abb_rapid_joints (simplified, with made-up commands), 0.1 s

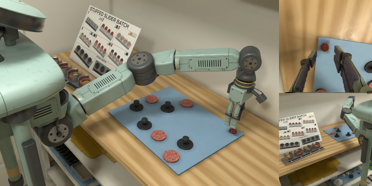R joints 2 109 92 51 73 101 30, 796 -315 69, -1 0 -100, -99 -11 1, 46. Torso joints 586. Base. Camera -61 -776 757, 54 64 -54, 77 -64 2
MoveAbsJ [2.3,109.1,92.1,50.8,73.3,100.8,29.6], v10, fine, tool0;
g_MoveTo 46.4;
Set_torso [585.9];
Set_base [0.0,0.0,0.0];

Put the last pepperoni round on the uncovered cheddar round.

MoveAbsJ [2.4,108.9,92.3,50.7,73.7,100.1,29.8], v40, fine, tool0;
Set_base [0.0,0.1,0.0];
